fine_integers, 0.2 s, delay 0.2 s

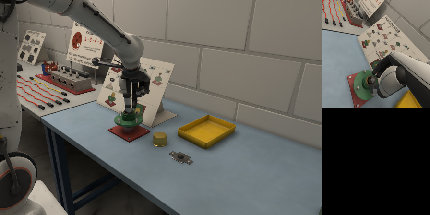R 582 258 118, -1 0 -100, 74 67 -1, 33, tips 21 39 177, 34 94 178, 9 94 178, -14 57 94, -31 55 85. Camera 28 -462 492, 66 64 -39, 71 -71 2
58166,25764,11752,-12754,-28646,84,3335,2139,3929,17685,3383,9408,17800,912,9380,17787,-1374,5739,9361,-3052,5546,8487

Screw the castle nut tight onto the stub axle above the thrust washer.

57566,26200,11686,-12775,-28657,38,3160,2128,4171,17684,3379,9144,17797,911,9119,17783,-1376,5744,9300,-3011,5528,8424
